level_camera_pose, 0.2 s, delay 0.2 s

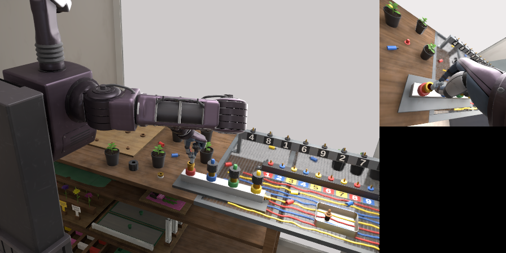R 42 641 1048, 0 100 0, 75 0 66, 3, tips 13 28 104, 13 50 105, 5 38 55, -9 35 48, -18 35 44. Base. Camera 773, 2 45 89, 100 -5 0
R511660512500600500575500566003t500500500i500500500m500500500r500500500l500500500 B500500500

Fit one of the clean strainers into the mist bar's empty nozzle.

R510661512500600500575500566000t500505498i501494498
